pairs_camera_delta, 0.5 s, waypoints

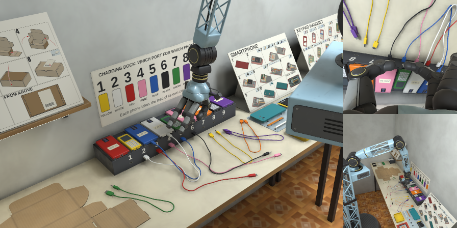R 97 27 1403, -6 89 45, -67 30 -68, 19, tips 0 -23 158, 30 125 157, 0 20 160, -30 124 158. Base. Camera 822, -8 -87 -48

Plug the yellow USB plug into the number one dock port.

position x=+62 y=+18 z=+58 rotation rx=+4.0 ry=-1.9 rz=-2.3 thumb thumb_x=+0 thumb_y=+0 thumb_z=-1 index index_x=+0 index_y=+0 index_z=+0 middle middle_x=+0 middle_y=+1 middle_z=+0 ring ring_x=+0 ring_y=+1 ring_z=-1 | base forward=+0 left=+0 turn_left=+0.0
